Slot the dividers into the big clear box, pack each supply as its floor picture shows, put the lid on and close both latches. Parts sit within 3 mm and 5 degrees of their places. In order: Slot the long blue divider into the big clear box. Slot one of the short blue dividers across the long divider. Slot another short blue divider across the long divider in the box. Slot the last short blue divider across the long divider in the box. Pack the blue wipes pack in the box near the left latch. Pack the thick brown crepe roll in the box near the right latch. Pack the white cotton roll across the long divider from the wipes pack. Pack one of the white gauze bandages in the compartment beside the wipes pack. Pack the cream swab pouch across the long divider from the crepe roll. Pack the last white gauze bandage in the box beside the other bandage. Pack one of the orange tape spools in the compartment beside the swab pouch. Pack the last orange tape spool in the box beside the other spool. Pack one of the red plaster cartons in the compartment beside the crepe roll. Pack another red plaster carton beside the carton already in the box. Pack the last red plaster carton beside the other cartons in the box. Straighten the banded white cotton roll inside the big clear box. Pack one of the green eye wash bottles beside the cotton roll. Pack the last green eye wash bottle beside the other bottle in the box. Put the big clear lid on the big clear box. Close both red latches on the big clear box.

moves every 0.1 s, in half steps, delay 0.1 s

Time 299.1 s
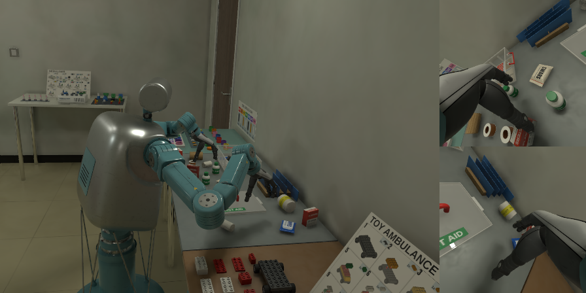C518 R550650558500600500588500547096t515488623i521606624m504606625e498628485 L496649659500600499412500453096t515512623i521394624m504394625e447628710

B514495470
hold
hold
hold
hold
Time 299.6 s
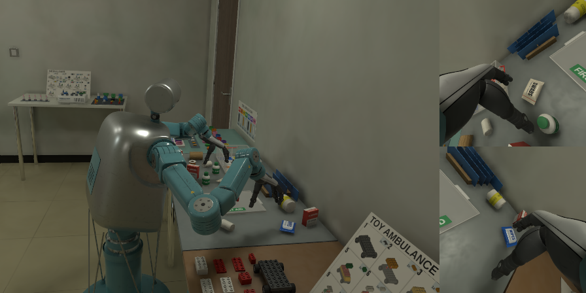C518 R551649551500600500591500542096t515488623i521606624m504606625e496628481 L504649655500600499410500457096t515512623i521394624m504394625e457628708

hold
hold
hold
B500499495
B500496482
B501493466
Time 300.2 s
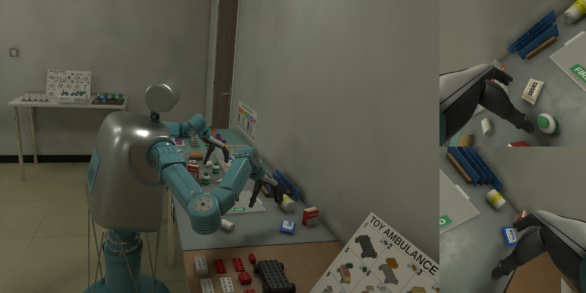C518 R551649549500600499591500541096t515488623i521606624m504606625e494628478 L505649654500600499409500459096t515512623i521394624m504394625e460628706

B501489451
B500487441
B500486435
B500485432
B501486434
